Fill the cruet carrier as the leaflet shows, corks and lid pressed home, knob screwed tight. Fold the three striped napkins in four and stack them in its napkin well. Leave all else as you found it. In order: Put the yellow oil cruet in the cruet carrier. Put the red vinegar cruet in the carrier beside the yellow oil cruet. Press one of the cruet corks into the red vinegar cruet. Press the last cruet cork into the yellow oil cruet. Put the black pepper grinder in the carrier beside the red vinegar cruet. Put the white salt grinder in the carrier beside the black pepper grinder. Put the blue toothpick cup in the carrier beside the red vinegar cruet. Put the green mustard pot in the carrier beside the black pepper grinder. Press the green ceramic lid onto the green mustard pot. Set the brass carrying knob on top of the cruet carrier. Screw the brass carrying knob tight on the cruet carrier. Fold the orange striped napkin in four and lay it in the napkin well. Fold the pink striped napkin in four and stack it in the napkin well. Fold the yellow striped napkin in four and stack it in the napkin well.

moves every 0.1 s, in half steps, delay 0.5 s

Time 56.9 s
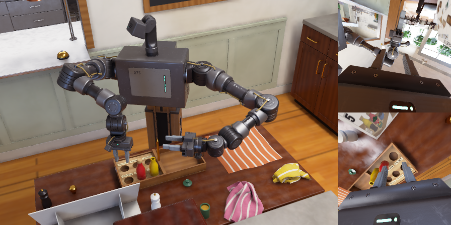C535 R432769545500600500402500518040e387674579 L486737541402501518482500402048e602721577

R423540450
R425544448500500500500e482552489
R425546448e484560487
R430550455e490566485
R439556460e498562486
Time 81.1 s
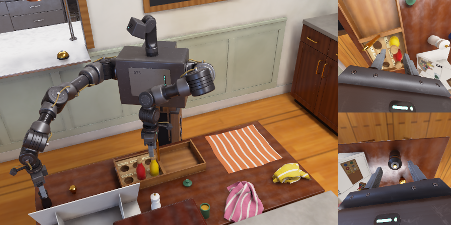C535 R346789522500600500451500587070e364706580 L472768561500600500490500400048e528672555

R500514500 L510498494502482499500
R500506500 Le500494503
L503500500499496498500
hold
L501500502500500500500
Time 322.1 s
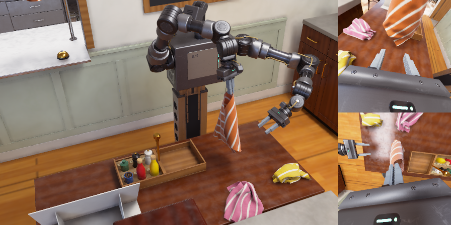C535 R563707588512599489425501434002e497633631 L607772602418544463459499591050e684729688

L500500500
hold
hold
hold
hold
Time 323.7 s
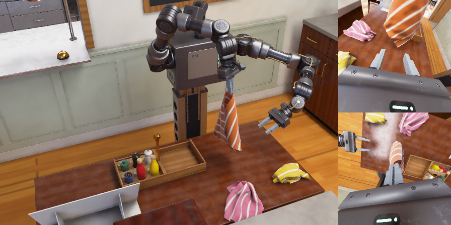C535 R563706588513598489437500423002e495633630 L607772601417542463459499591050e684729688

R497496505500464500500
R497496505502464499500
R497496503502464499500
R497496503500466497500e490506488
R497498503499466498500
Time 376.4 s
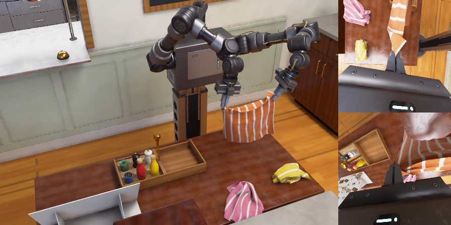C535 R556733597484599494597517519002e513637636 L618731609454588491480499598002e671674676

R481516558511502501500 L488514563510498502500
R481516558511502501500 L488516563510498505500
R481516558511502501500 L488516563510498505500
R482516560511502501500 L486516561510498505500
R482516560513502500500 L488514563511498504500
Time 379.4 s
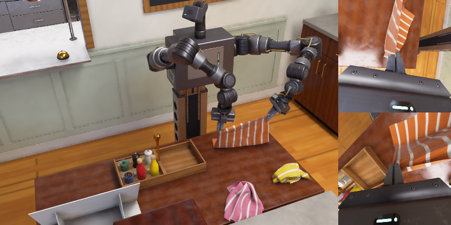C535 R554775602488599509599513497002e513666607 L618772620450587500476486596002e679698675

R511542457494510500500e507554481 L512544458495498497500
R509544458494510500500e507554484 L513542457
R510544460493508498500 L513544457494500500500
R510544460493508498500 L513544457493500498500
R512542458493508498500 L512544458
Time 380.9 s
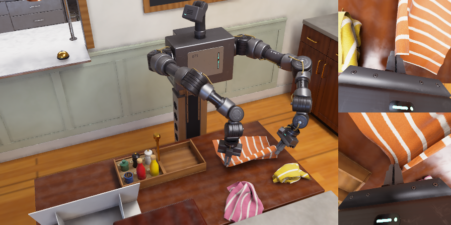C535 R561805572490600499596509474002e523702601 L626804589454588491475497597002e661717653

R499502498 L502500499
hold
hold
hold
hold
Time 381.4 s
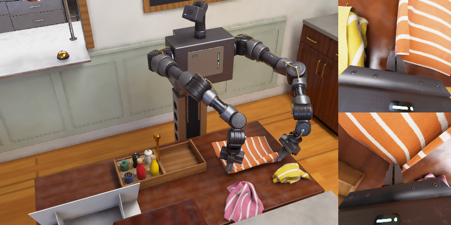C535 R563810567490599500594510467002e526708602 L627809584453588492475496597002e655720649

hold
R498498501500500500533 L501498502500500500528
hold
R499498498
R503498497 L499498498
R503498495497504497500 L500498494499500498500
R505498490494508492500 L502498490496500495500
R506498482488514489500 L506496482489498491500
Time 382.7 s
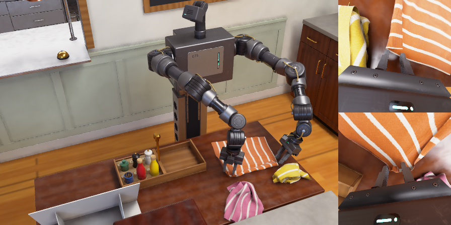C535 R563809565493600498593506463035e524707601 L628809583455589490475498597030e655719649

R506476482488514489500e470492486 L504468489491500492500
R502464490492508494500e481476493 L502460496496500495500
R499454498e486468496 L500458503
R500452503500502500500 L498456507503500497500
R498454513503508500500 L494460518506498495500
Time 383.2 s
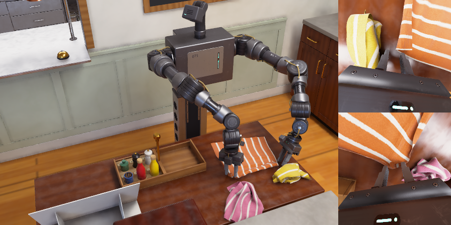C535 R566808559506598482584486447035e514707596 L630807576467591475475517595030e658717651

R492462525507514499500 L489466530509498489500
R487466540510524497500 L485472544511498485500
R483470551513530497500 L483472554514498483500
R481470558516534497500 L481474558516498481500
R480472559516534497500 L483474557517498480500
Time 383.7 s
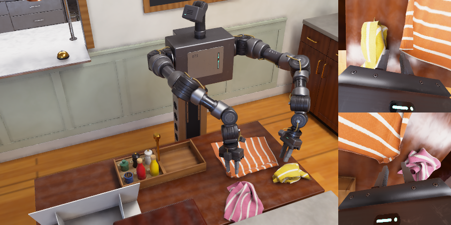C535 R566799557508597477580480443035e511700595 L631797575471592474476520595030e660709652

R482474560516536497500 L484476555517498480500
R482474560516536497500 L483474557516498481500
R482474560517536496500 L481474558517498483500e478460490
R482472560517534496500 L483472557516498481500
R484474558516534497500e469486495 L483474554516498481500
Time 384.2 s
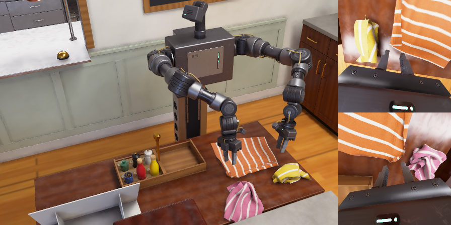C535 R563791568507599485565484425035e504694593 L627790587484597483476513596030e660700653

R484476553514532498500e475484498 L485476550514498483500e470462486
R488482542512524498500e479488497 L488482539512498487500e470462489
R493486529509516498500 L492488528511498491500e474468491
R496494514504508499500 L496494514
R498498504
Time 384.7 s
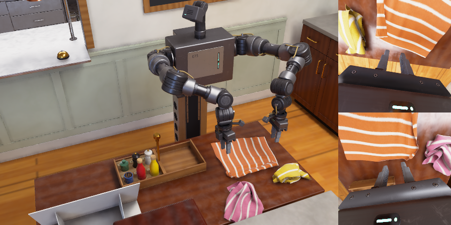C535 R559785582507600496540493408035e497692592 L623784600499600495475505597030e655691651

R500500500 L501500502500500500500
hold
hold
hold
hold
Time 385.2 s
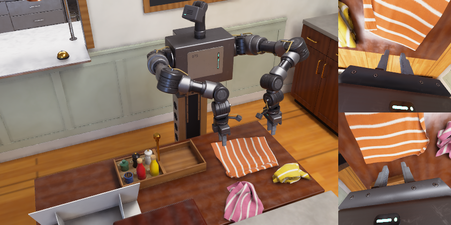C535 R557781590509600502525499403035e493690591 L621781607508600503474500597030e650685649

R502508499500500500515 L499508496500502500520
R504520499500502503500 L501518492500502503500
R507538499 L501532486498504504500
R509550498500504506500 L504544480500504506500
R510562499498504507500 L505554478500504506500
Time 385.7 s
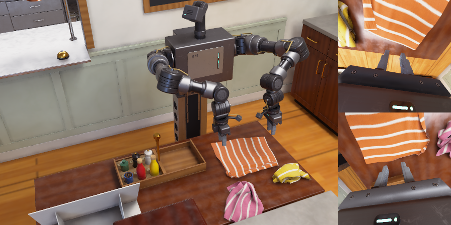C535 R557781590509600502525500403035e493690591 L621781608508600502474500597030e650685649

R510564499498504507500 L505558475498504507500
R510566499498504507500 L505558475497506505500
R509564498497504505500 L505556475497506505500
R507558499498504504500 L503550479498506504500
R503552497498502504500 L503544485498504504500
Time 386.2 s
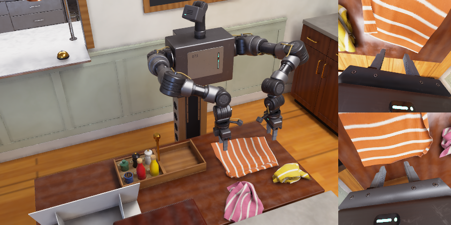C535 R558790589505600501523500403050e499696591 L622789604505600502477499597050e650692647

R499542498 L499536490
R496532498 L499530496
R490524498 L500526500
R487516498 L500522500
R486510496 L500522500
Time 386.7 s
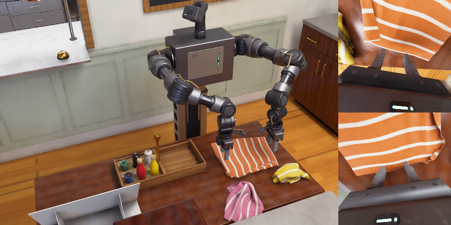C535 R560805589501600500520500402050e506706592 L623802599501600501481499598050e649702645

R486506496 L500522500e496508495
R487502498 L500518500
R492502499 L500510500
L498506501
hold
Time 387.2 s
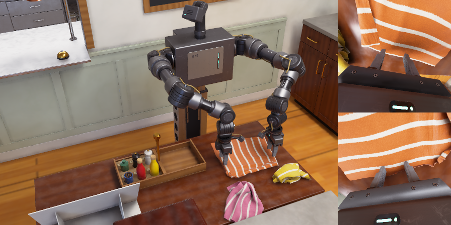C535 R558811588500600500520500402050e505710592 L623808598500600500481500598050e648707644

hold
hold
hold
R500500500 L500500500
R500504500 L500504500
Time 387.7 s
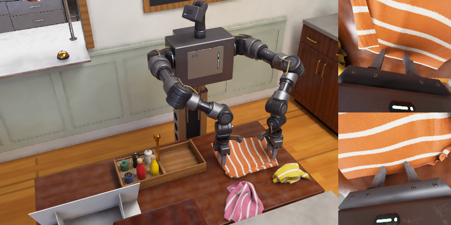C535 R556811588500600500520500402050e504710592 L623811598500600500481500598050e647708643

R500506500 L500506500
R498508501 L500506500
R500506500 L500506500
R500508500
L500504500
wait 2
R500506500500500500497 L500504500501500502497
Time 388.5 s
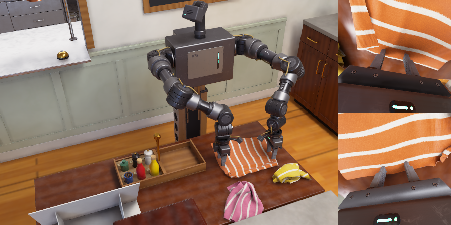C535 R556812588500600500520500402050e504711592 L623812598500600500481500598050e647709643

hold
hold
R500506500500500500497 L500506500500500500497
hold
R499506498500500500497 L500506500500500500497
hold
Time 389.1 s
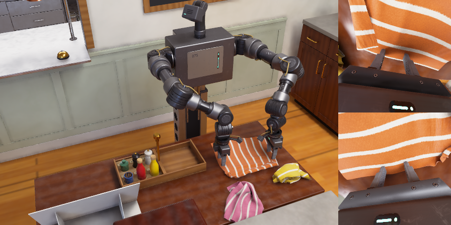C535 R556812588500600500520500402048e504711592 L623812598500600500481500598047e647709643

R499506498500500500497 L500504500501500502497
hold
R499506498500500500497 L502506499500500500497
hold
R499506498500500500497 L500506500500500500497
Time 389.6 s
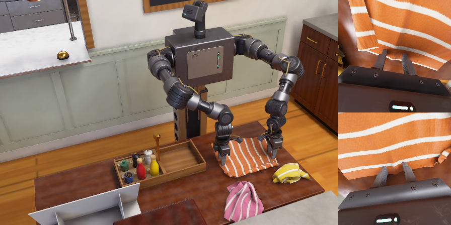C535 R556812588500600500520500402042e504711592 L623812598500600500481500598041e647709643

hold
R500506497500500500497 L500506500500500500497
hold
R500506500500500500497 L500506500500500500497
hold
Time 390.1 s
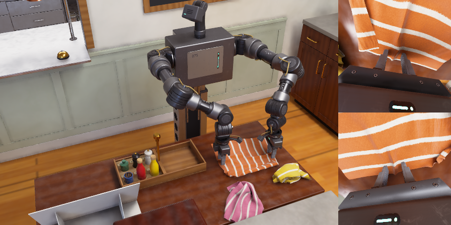C535 R556812588500600500520500402033e504711592 L623812598500600500481500598033e647709643

R500506500500500500497 L502506499501500502497
hold
R500506497500500500497 L502506499500500500497
hold
R499506498500500500497 L500506500500500500497
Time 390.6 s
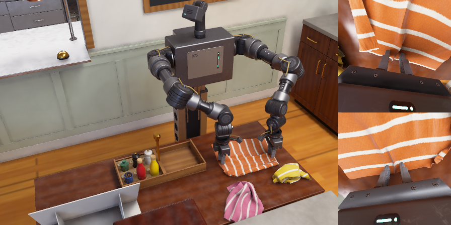C535 R556812588500600500520500402028e504711592 L623812598500600500481500598027e647709643

hold
R499506498500500500497 L500506500501500502497
hold
R500506497500500500497 L502506499500500500497
hold
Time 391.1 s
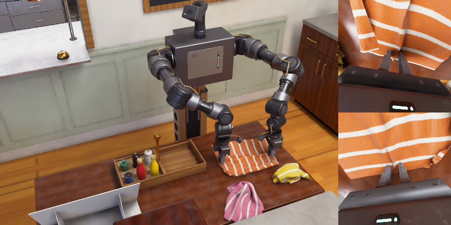C535 R556812588500600500520500402019e504711592 L623812598500600500481500598019e647709643

R500506500500500500497 L500506500500500500497
hold
R500506500500500500497 L500506500500500500497
hold
R500506497500500500497 L502506499500500500497
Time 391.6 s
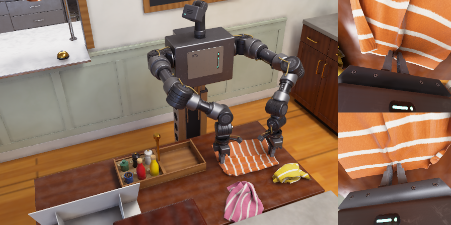C535 R556812588500600500520500402014e504711592 L623812598500600500481500598014e648709643

hold
hold
hold
hold
R499502498500502500497 L500498500
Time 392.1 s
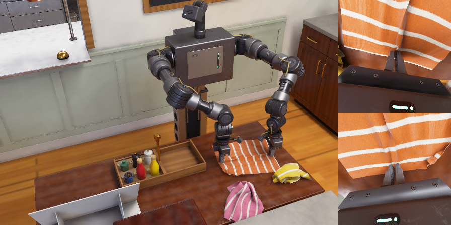C535 R556812588500600500520500402002e504711592 L623812598500600500481500598002e648709643

R499496498 L500488500503502500500
R500484497500502500500 L502470499
R500472500500502500505 L500452500500504500500
R498462501500504500500 L500442503
R498460501500504500500 L498440504
R502460499502504499500 L500440506502498499500
R500462497 L498442507503496500500
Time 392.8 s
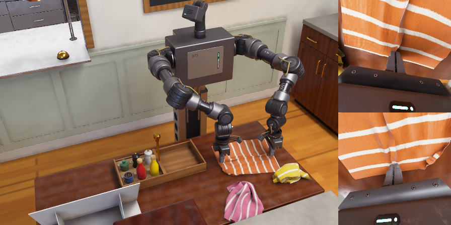C535 R556812588500600500519500402002e504710592 L623811598500600501482499598002e648707643

R502460496 L498440510500492500500
R499460496500498500500 L496442514500490500500
R502462496500496500500 L491446518500488500500e507460515
R500462494498494501500 L487454524500486500500
R500462494501494502500 L476464531500484500500
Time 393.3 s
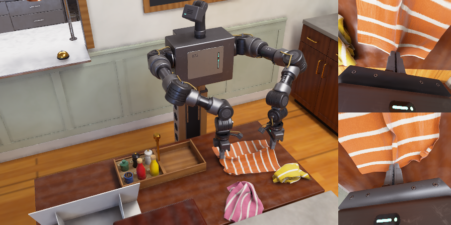C535 R556803588500600500516500401002e502704591 L623797599500600501482499598002e650698646

R502460493500494500500 L470468536500482500500
R500462494500494500500 L467474541501480502500
R498464494500490500500 L468474543501478502500
R492464494500486500500 L465474543501478502500
R488466495500482500500 L465474543502480499500
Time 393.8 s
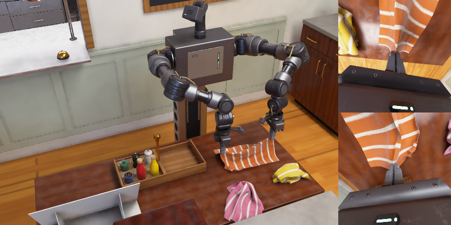C535 R556794586500600500519500402002e501698592 L621785603500600500473500596002e653690649

R483468496500478500500 L464476541502480499500
R482468497500476500500 L461478541500480500500e494480502
R482468497500474500500 L460484542501480502500e490474501
R482468497500474500500 L457490542503480503500e483470499
R480472498501474502500 L456494540503482503500e483478496
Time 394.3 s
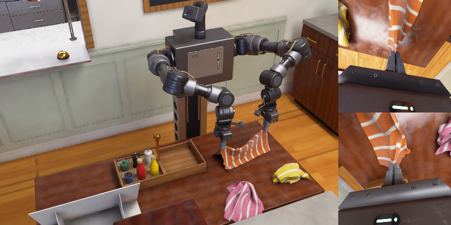C535 R556785585500600500527500404002e499691592 L613778613499600500457499590002e654686652

R479478500501474502500 L454498539503482503500
R479484503501476502500 L454498539501482502500
R478490508501476502500 L454498539503482500500
R476494512503476503500 L453498540504482502500
R476496512503474503500 L453498540503482503500
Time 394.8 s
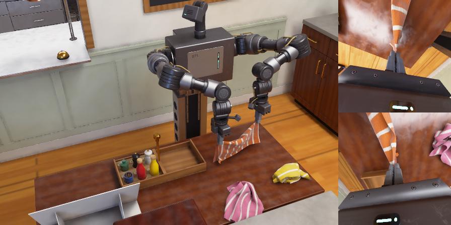C535 R552777584501600500546500411002e494685593 L604774623499600501443499582002e652681652

R476498512503474503500 L453498540503482503500
R476498512503474503500 L454498539501482502500
R476498512503476503500 L454498539503482503500
R477498509504478502500 L457498536503484503500e470492486
R482498507504482502500 L466498528501486502500
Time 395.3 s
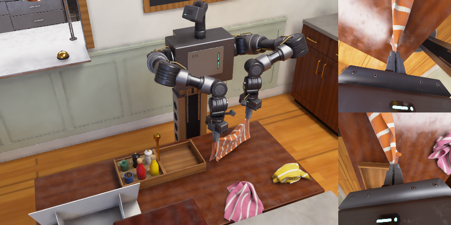C535 R546774586499600501563502423002e490681593 L593774632498600503431497573002e647680649

R488498505501488502500 L477498519501490502500
hold
R498498501500498500500
hold
L500500500
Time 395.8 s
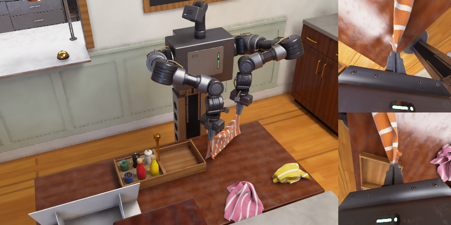C535 R541774588496600504577505437002e487680593 L582773641495600503422494562002e640679645

R500500500
hold
hold
hold
hold
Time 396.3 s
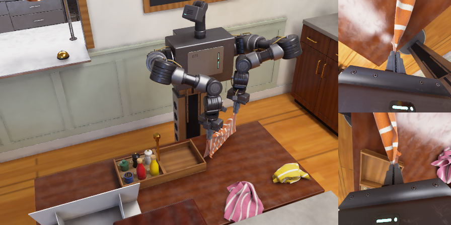C535 R540773589496600504580506440002e486679593 L580773643495600504420494559002e640679645

hold
hold
hold
hold
hold
